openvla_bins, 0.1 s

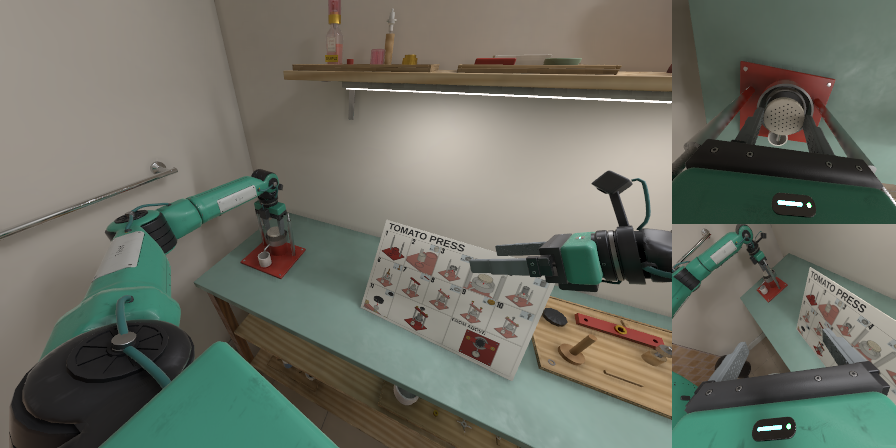R 270 57 385, -59 14 79, 78 -13 61, 110. L -244 21 891, 0 81 59, 91 24 -34, 58. Base. Camera 657, 0 -81 -58

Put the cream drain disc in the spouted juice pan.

128 128 128 128 128 128 255 129 129 129 128 128 128 115 128 128 128
